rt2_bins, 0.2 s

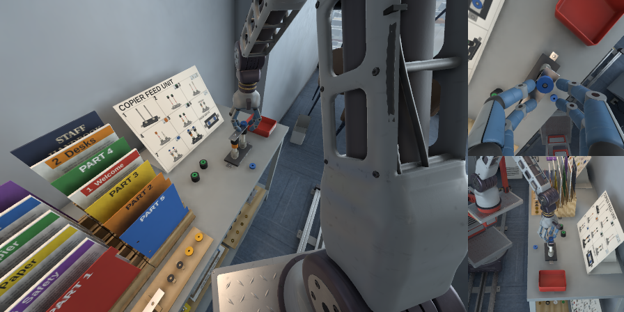R 849 46 152, 1 1 -100, -6 -100 -1, 32, tips 18 -24 147, 18 24 147, -18 24 146, -18 -24 147. Head -9 47. Camera 307 177 574, 67 -11 -73, -16 -99 0

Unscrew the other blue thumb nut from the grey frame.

0 128 131 128 128 128 91 209 128 130 128 128 126 128 128 127 128 128 130 128 128 128
